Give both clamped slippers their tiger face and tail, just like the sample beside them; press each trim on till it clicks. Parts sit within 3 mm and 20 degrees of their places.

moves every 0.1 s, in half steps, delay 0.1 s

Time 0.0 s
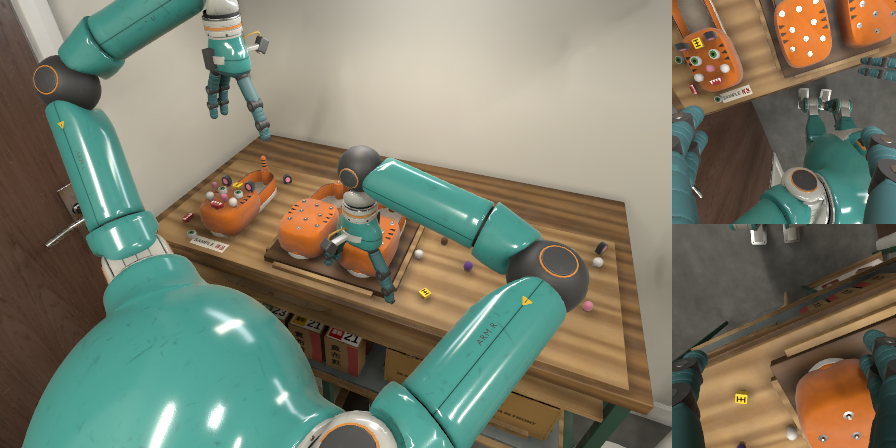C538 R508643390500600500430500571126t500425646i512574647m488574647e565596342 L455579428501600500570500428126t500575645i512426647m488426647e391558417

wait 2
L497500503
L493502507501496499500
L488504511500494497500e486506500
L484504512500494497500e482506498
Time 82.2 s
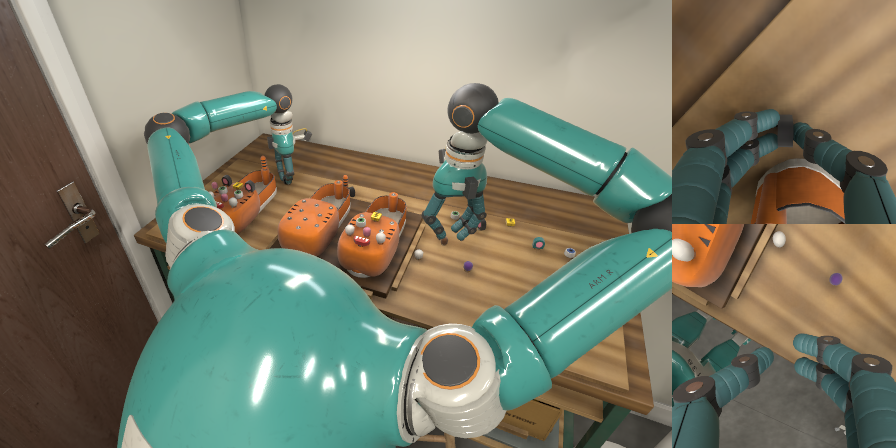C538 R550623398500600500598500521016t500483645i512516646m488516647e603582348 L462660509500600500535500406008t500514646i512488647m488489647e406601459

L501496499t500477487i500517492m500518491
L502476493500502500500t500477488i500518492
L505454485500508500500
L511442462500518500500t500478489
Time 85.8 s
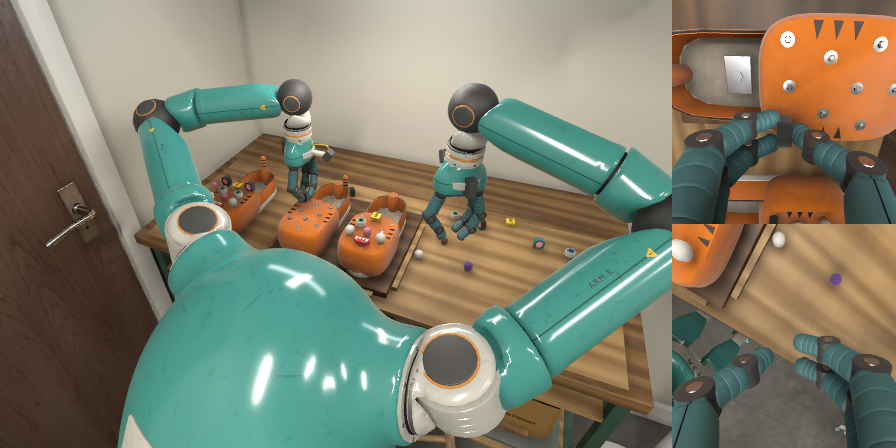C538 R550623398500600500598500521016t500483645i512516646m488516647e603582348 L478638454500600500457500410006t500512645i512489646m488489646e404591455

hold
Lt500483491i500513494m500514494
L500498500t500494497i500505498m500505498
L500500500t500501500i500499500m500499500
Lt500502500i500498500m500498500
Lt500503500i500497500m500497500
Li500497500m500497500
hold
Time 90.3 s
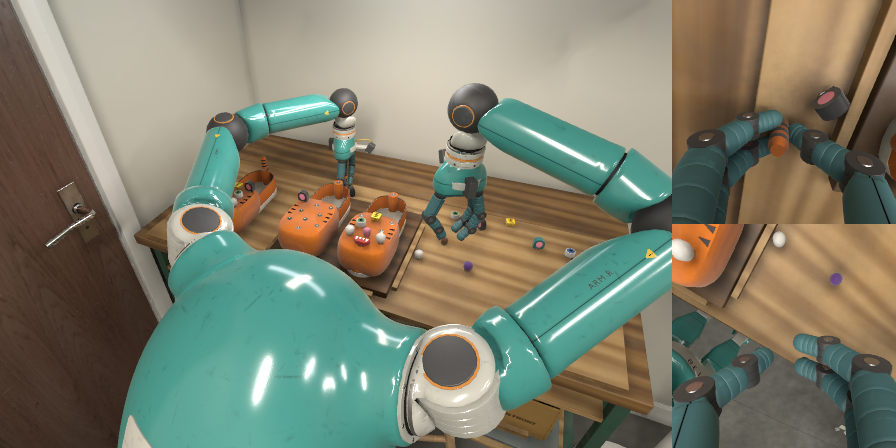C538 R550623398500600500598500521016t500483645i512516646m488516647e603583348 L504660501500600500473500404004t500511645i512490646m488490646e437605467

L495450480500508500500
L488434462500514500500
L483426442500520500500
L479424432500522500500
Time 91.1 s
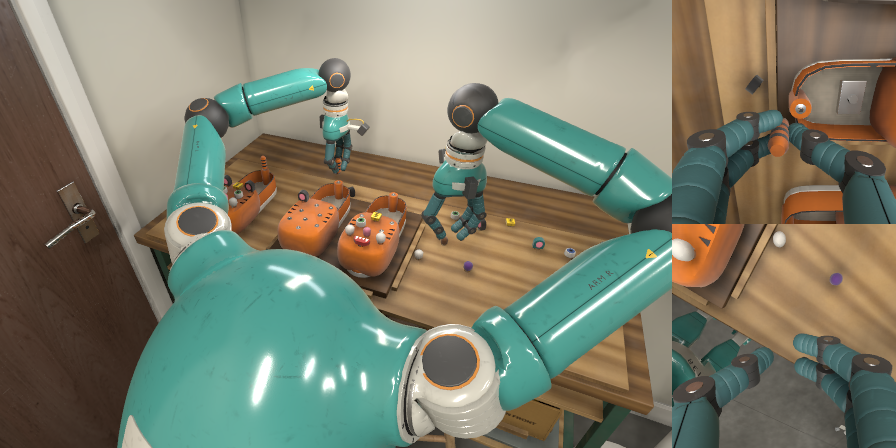C538 R550623398500600500598500521016t500483645i512516646m488516647e603583348 L498635481500600501451501413003t500511645i512490646m488490646e427593463

hold
L500502500
hold
Lt500489495i500509496m500509496
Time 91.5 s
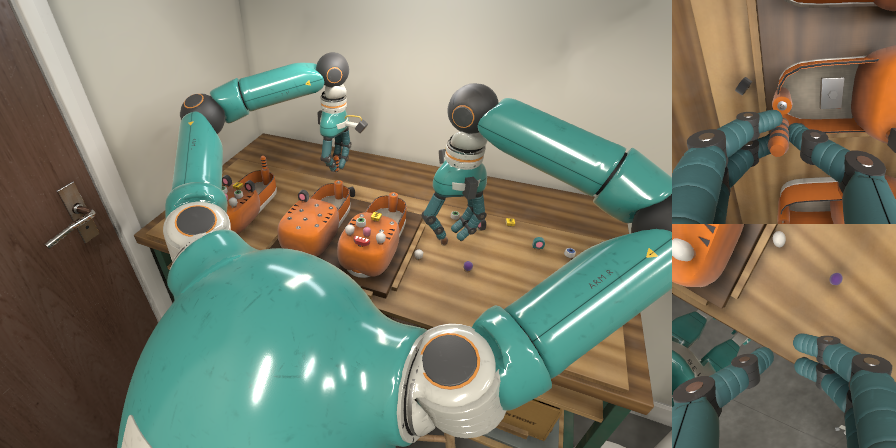C538 R550623398500600500598500521016t500483645i512516646m488516647e603582348 L498633479500600500450500414003t500511645i512490646m488490646e427592463

L504510496500502500500t500488495i500510496
L510522493m500510496
L507528496
L503526500
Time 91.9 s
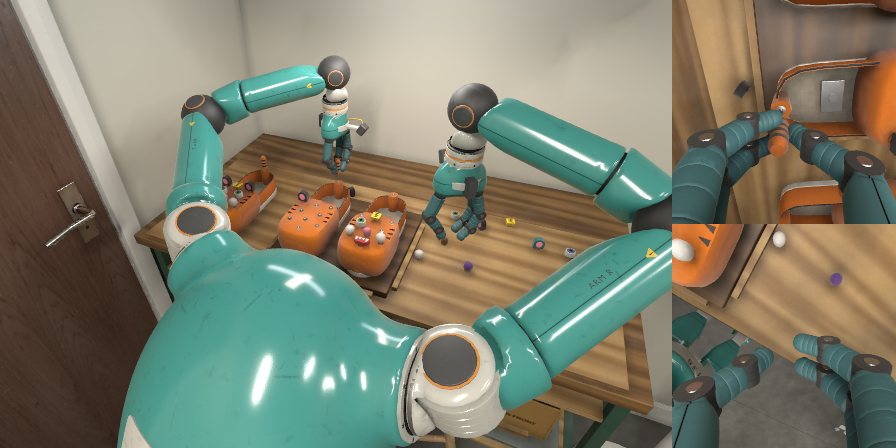C538 R550623398500600500598500521016t500483645i512516646m488516647e603582348 L499636478500600500449500414003t500510645i512491646m488490646e427594464

L500520500
L500516500
L500514500
L500516500
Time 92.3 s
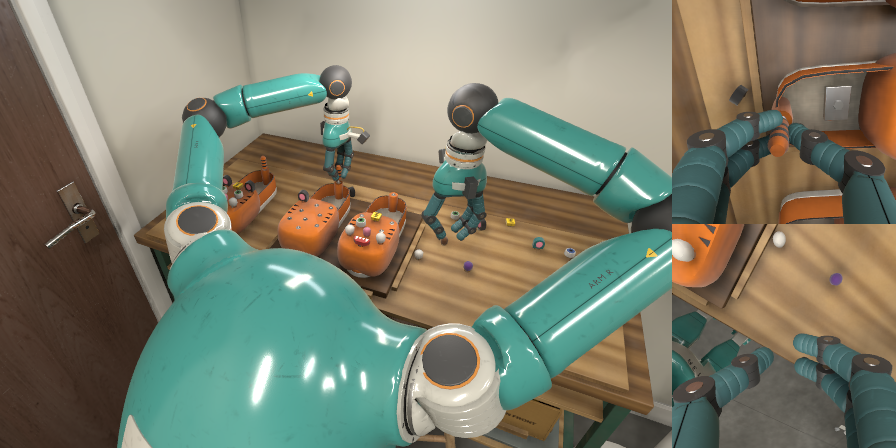C538 R550623398500600500598500521016t500483645i512516646m488516647e603582348 L499640478500600500449500414003t500510645i512491646m488490646e427595464

L500520500
L500526500
L500526500
L500520500
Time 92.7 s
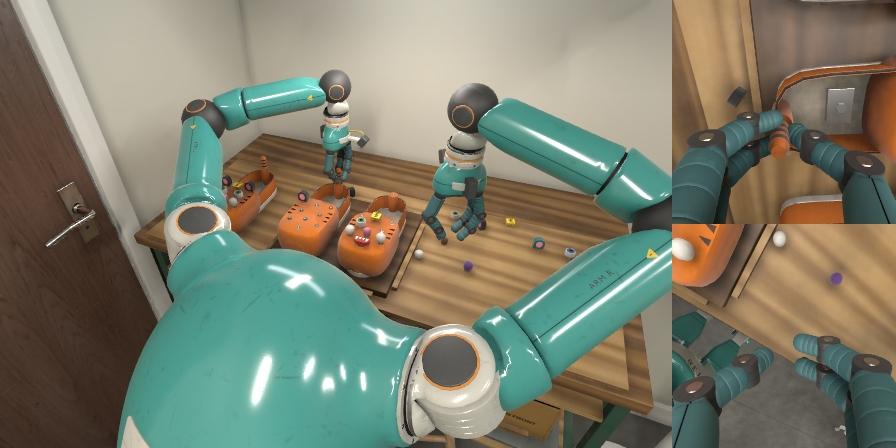C538 R550623398500600500598500521016t500483645i512516646m488516647e603582348 L499642478501600501449501414002t500510644i512491646m488491645e426596464

L501508501499500501500
L501496501
L501494501
hold
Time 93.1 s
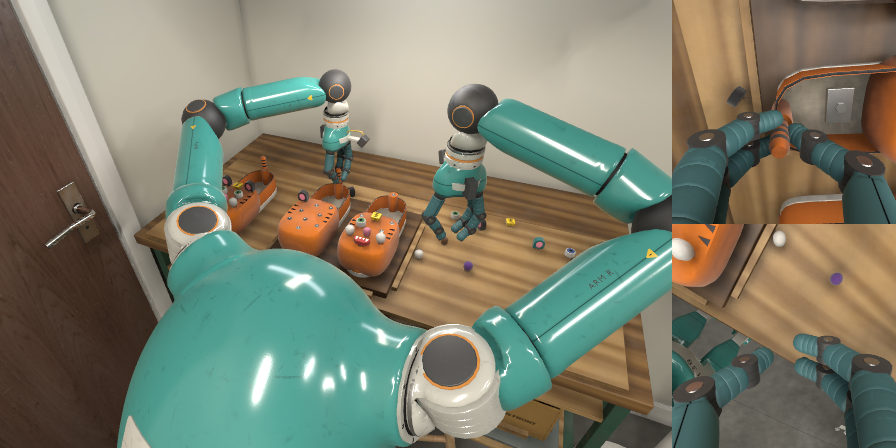C538 R550623398500600500598500521016t500483645i512516646m488516647e603583348 L499641478500600500449500414002t500511645i512491646m488491646e426596464

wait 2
Lt500490496i500507497m500507497
L500500500t500497499i500502499m500502499
Lt500501500i500499500m500499500
Lt500502500i500498500m500498500
Lt500503500i500497500m500497500
Li500497500m500497500
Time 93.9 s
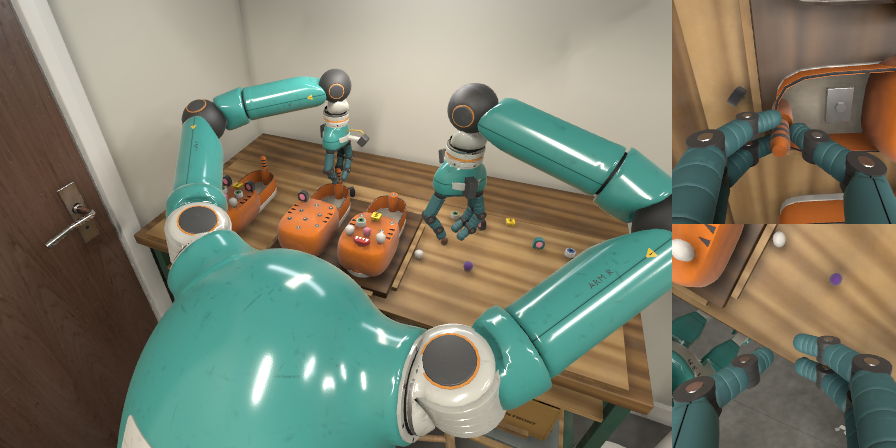C538 R550623398500600500598500521016t500483645i512516646m488516647e603582348 L499641478500600500449500414007t500513645i512489646m488489646e426596464

Lt500502500i500497500m500497500
L500498500
L500488500
L501474501500498500500t500503500i500496500m500496500
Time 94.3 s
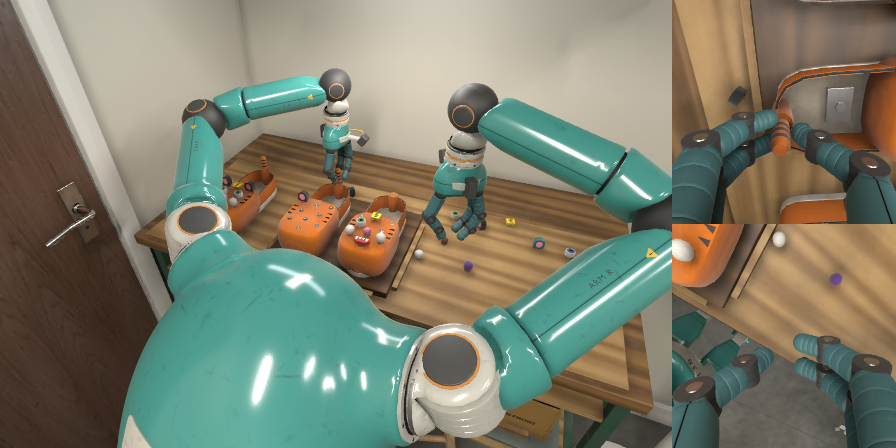C538 R550623398500600500598500521016t500483645i512516646m488516647e603582348 L499640478500600500449500414011t500515645i512487646m488487646e426595464

L506456506500490500500t500508500i500491500m500491500
L510446510500478500500t500508500
L517462520500458500500
L522486529500442500500e530488499
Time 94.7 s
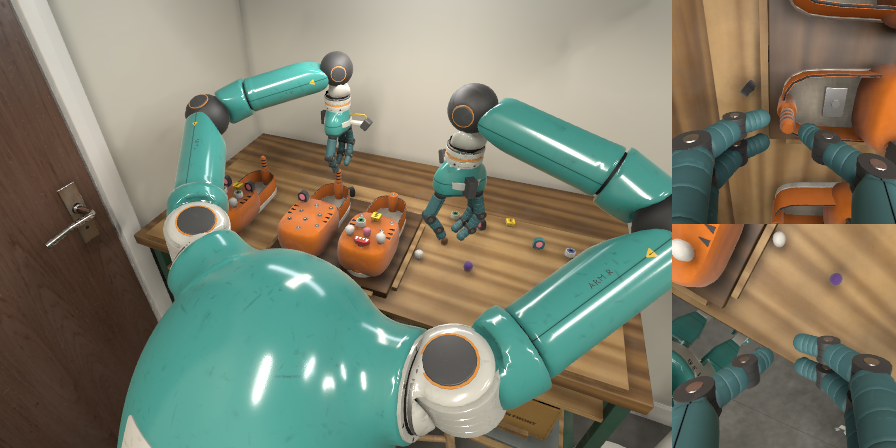C538 R550623398500600500598500521016t500483645i512516646m488516647e603582348 L501630481500600500465500406027t500522645i512479646m488479646e431592464

L526512533500436500500e528496501
L526532530500436500500
L525560529501440501500
L522582529501444501500
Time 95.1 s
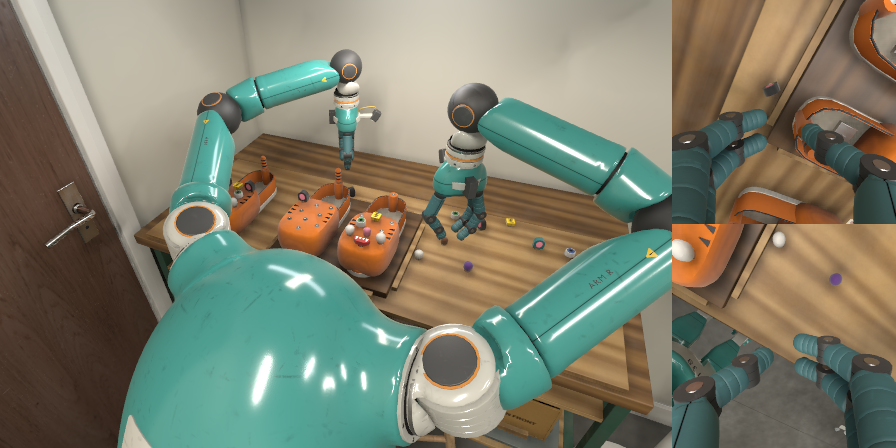C538 R550623398500600500598500521016t500483645i512516646m488516647e603582348 L507637487500600500512500401028t500523645i512478646m488478646e437594465

L518576524501454499500
L512556516501466499500
L505530509501482499500
L501510501500494500500
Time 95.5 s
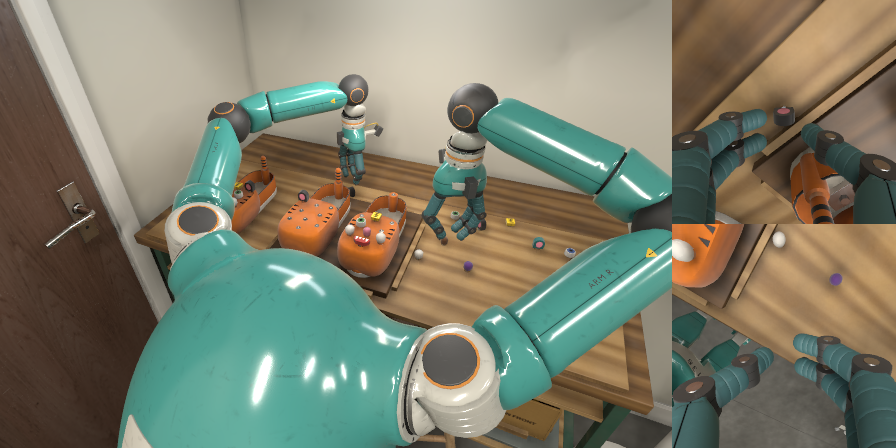C538 R550623398500600500598500521016t500483645i512516646m488516647e603583348 L509650491500600500537500407028t500523645i512478646m488478646e439599466

hold
hold
L501514499501500499500
L501530499501498499500
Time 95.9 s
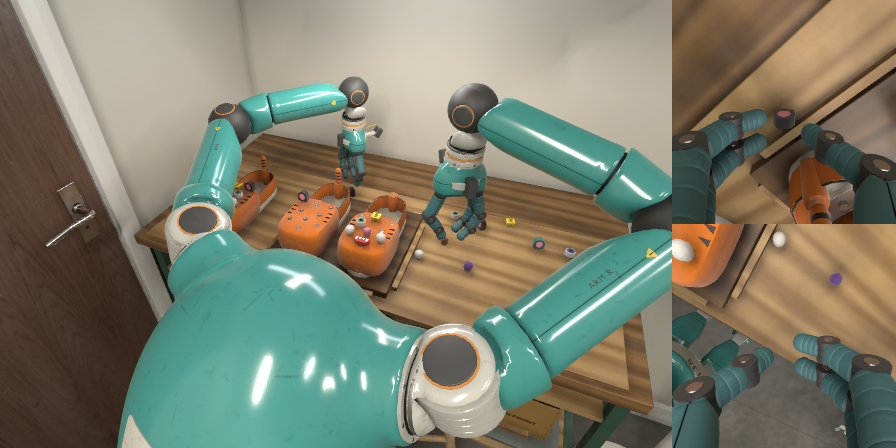C538 R550623398500600500598500521016t500483645i512516646m488516647e603582348 L510651491500600500538500408028t500523645i512478646m488478646e439600466

L500542500
L500542500t500496500i500504500m500503500
L500530500t500495500i500505500m500504500
L500514500
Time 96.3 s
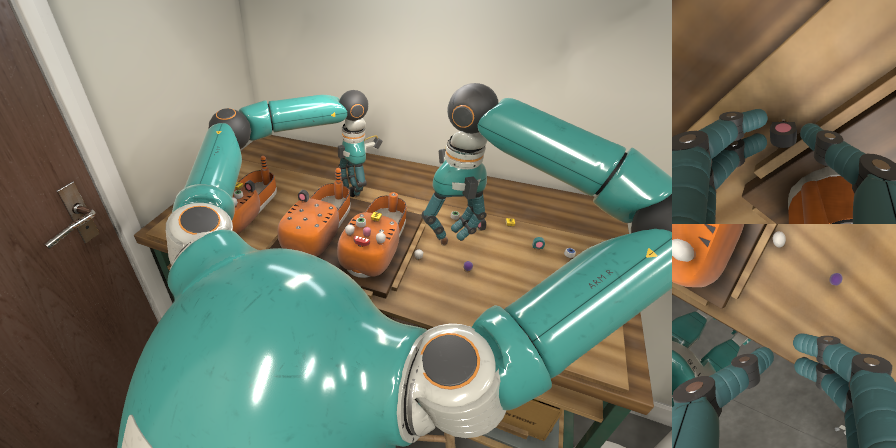C538 R550623398500600500598500521016t500483645i512516646m488516647e603583348 L510659491500600501539500408024t500521645i512480646m488479646e439603467

Lt500495500i500505500m500504500
L500502500t500500501i500505500m500499500
Lt500501500i500505500
Li500505500
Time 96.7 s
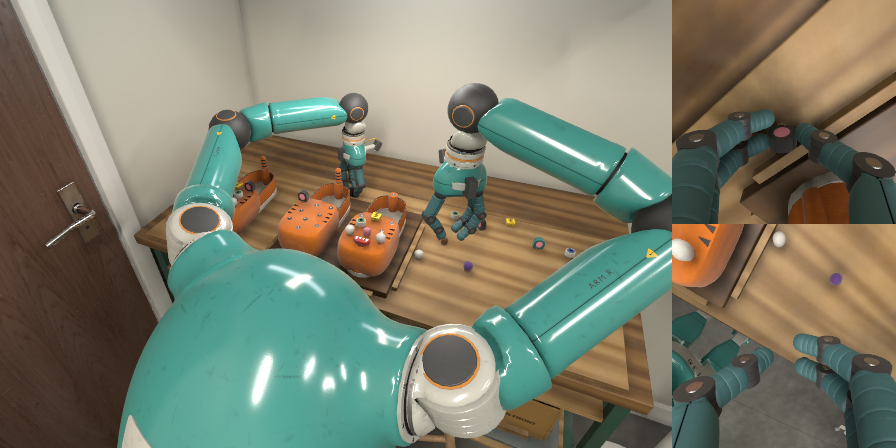C538 R550623398500600500598500521016t500483645i512516646m488516647e603583348 L510660491500600501539500408019t500519646i512485647m488480646e439603467

Li500505500
Li500505500
Li500505500
Li500505500
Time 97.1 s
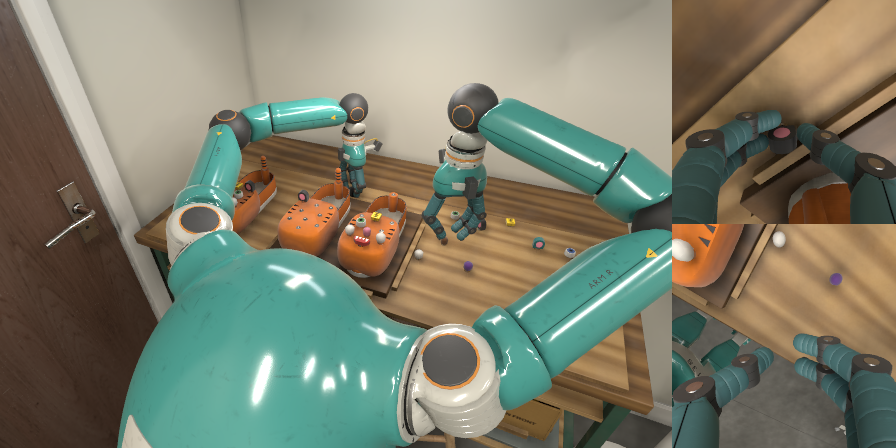C538 R550623398500600500598500521016t500483645i512516646m488516647e603583348 L510660491500600501539500408017t500520646i512491647m488480646e439603467

Li500505500
Lt500497499i500501499m500502500
Lt500493498i500503498m500505499
Lt500495500i500502500m500504500
